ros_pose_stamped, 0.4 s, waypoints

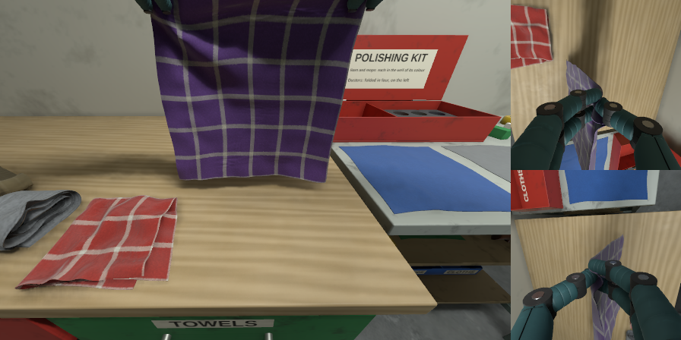R 496 -129 1110, 30 0 -95, -95 -2 -30, 0, tips 0 -7 143, 12 0 144, -12 3 145. L 498 123 1110, 31 0 -95, 95 1 31, 0, tips 0 6 146, 12 -2 147, -12 -2 147. Base. Head 0 33. Camera 200 1 1054, 84 0 -55, 0 -100 0
right_pose: {position: {x: 0.4958, y: -0.1294, z: 1.1097}, orientation: {x: -0.704, y: 0.694, z: -0.108, w: 0.107}}
right_gripper: {position: 0.0000}
right_thumb: {thumb_x: 0.0000, thumb_y: -0.0068, thumb_z: 0.1428}
right_index: {index_x: 0.0115, index_y: -0.0002, index_z: 0.1443}
right_middle: {middle_x: -0.0115, middle_y: 0.0026, middle_z: 0.1452}
left_pose: {position: {x: 0.4977, y: 0.1233, z: 1.1100}, orientation: {x: 0.696, y: 0.701, z: 0.113, w: 0.111}}
left_gripper: {position: 0.0000}
left_thumb: {thumb_x: 0.0000, thumb_y: 0.0056, thumb_z: 0.1456}
left_index: {index_x: 0.0115, index_y: -0.0016, index_z: 0.1469}
left_middle: {middle_x: -0.0115, middle_y: -0.0024, middle_z: 0.1473}
base: {forward: 0.0000, left: 0.0000, turn_left: 0.000}
head: {pan: 0.000, tilt: 0.576}

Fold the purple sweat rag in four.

right_pose: {position: {x: 0.4925, y: -0.1309, z: 1.1110}, orientation: {x: -0.704, y: 0.693, z: -0.108, w: 0.108}}
right_thumb: {thumb_x: 0.0000, thumb_y: 0.0073, thumb_z: 0.1353}
right_index: {index_x: 0.0115, index_y: -0.0106, index_z: 0.1390}
right_middle: {middle_x: -0.0115, middle_y: -0.0103, middle_z: 0.1389}
left_pose: {position: {x: 0.4944, y: 0.1220, z: 1.1117}, orientation: {x: 0.695, y: 0.701, z: 0.115, w: 0.111}}
left_thumb: {thumb_x: 0.0000, thumb_y: -0.0169, thumb_z: 0.1326}
left_index: {index_x: 0.0115, index_y: 0.0156, index_z: 0.1375}
left_middle: {middle_x: -0.0115, middle_y: 0.0160, middle_z: 0.1374}
base: {forward: 0.0090, left: 0.0040, turn_left: 0.000}
